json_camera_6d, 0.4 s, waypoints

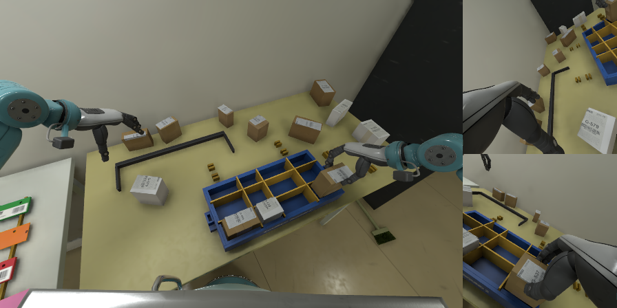R 307 53 548, -27 67 69, -40 -73 55, 44, tips 15 14 124, 21 73 126, 4 73 125. L -303 -30 525, 0 61 79, -52 67 -53, 96, tips 15 12 123, 21 -106 124, 4 -106 125. Base. Head 1 52. Camera 611, 0 -62 -79
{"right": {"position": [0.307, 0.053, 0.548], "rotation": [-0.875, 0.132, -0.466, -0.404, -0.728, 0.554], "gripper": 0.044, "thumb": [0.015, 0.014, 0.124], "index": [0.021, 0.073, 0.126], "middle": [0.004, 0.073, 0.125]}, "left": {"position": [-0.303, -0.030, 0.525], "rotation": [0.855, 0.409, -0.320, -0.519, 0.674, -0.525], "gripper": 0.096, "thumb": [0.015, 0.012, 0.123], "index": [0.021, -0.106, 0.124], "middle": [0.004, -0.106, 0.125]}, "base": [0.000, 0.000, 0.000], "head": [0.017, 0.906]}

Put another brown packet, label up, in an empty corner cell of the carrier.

{"right": {"position": [0.299, 0.058, 0.557], "rotation": [-0.876, 0.133, -0.464, -0.404, -0.728, 0.554], "gripper": 0.029, "thumb": [0.015, 0.025, 0.122], "index": [0.020, 0.066, 0.124], "middle": [0.005, 0.069, 0.125]}, "left": {"position": [-0.303, -0.030, 0.525], "rotation": [0.855, 0.409, -0.320, -0.519, 0.675, -0.525], "gripper": 0.096, "thumb": [0.015, 0.012, 0.123], "index": [0.021, -0.106, 0.124], "middle": [0.004, -0.106, 0.125]}, "base": [0.000, 0.000, 0.000], "head": [0.015, 0.907]}
